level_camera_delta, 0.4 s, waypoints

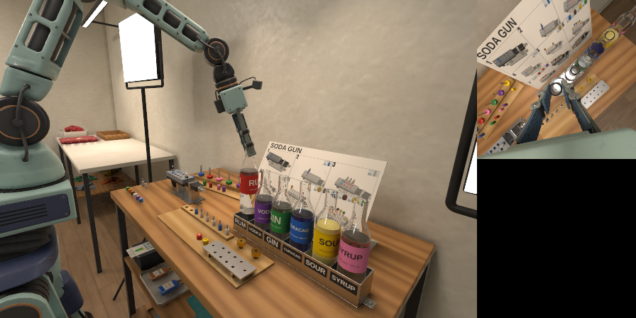R 33 140 705, 34 94 7, 19 0 -98, 27. Base. Camera 422, 0 24 97, 100 -1 0

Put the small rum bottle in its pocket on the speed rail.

R499508500500500500473 B500500500
